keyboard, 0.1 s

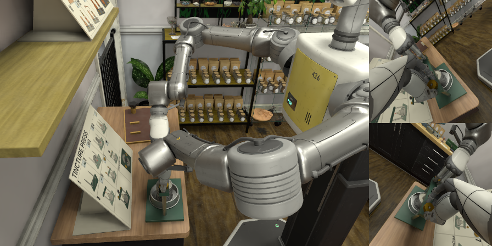R -63 674 794, 1 100 1, 2 1 -100, 21, tips 15 31 134, 26 69 135, 7 69 136, -11 45 61. L -53 676 645, -1 100 -1, 6 -1 -100, 21, tips 15 -30 134, 26 -68 135, 6 -67 135, -11 -45 61. Base. Camera 1600, 1 56 83, 100 -2 0

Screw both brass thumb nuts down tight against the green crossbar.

R> e9 x15 L> e9 x15
